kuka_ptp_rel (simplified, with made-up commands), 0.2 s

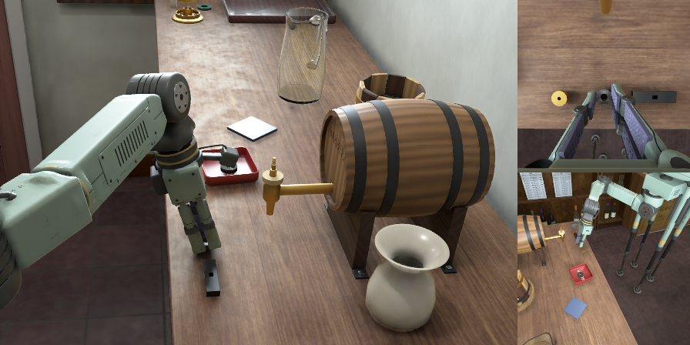R joints 75 98 -82 121 -93 86 63, 687 -118 24, 25 -8 -96, -29 -96 0, 24. Torso joints 580. Camera 387 -866 637, 39 76 -52, 90 -43 6

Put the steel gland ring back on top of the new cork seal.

PTP_REL {A1 -0.02, A2 0.12, A3 0.19, A4 -0.08, A5 0.20, A6 0.11, A7 -0.04}
GRIP(19.5)
